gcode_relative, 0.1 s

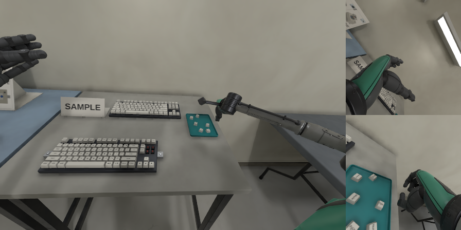R 594 -498 861, 19 -21 -96, 76 -58 28, 8, tips 17 30 106, 18 64 108, 6 43 74, -10 40 66, -22 39 60. L 577 100 1176, 32 -93 17, -94 -34 -6, 96, tips 15 12 123, 21 -106 124, 4 -106 125, -13 -107 122, -28 -104 102. Camera 174 -37 1247, 73 -37 -57, -39 -92 8

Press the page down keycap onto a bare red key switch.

T1 G91 G1 X-0.1 Y0.0 Z0.0 A0.0 B0.0 C0.0 S8.5
T2 G91 G1 X-0.1 Y0.0 Z0.0
